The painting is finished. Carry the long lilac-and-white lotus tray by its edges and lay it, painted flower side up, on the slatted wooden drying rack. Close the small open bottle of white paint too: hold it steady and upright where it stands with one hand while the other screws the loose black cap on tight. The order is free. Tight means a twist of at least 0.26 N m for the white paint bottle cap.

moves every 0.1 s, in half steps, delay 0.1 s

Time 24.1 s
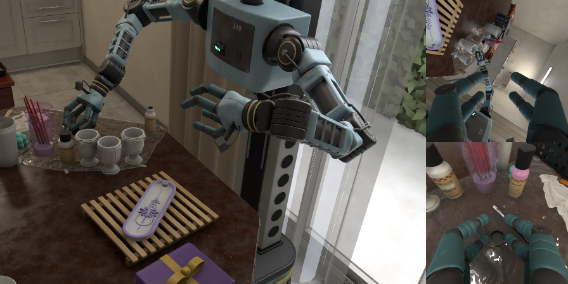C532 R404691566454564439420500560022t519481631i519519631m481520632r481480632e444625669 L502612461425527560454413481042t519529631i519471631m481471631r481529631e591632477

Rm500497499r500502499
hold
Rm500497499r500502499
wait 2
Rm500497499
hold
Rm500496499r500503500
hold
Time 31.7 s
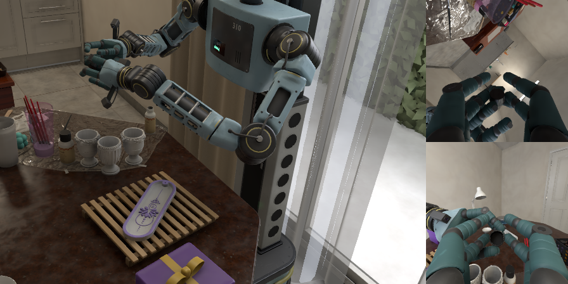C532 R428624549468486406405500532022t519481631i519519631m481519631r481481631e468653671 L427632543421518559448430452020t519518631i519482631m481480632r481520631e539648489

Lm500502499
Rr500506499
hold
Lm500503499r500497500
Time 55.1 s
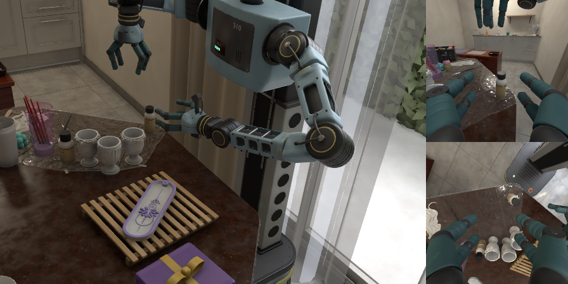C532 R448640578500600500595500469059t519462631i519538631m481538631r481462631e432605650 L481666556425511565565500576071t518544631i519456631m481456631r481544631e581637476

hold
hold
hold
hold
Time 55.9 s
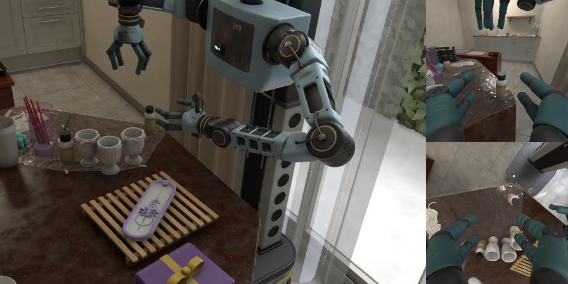C532 R448640578500600500595500469059t519462631i519538631m481538631r481462631e432605650 L481666556425510565565500576071t518544631i519456631m481456631r481544631e581637476

done
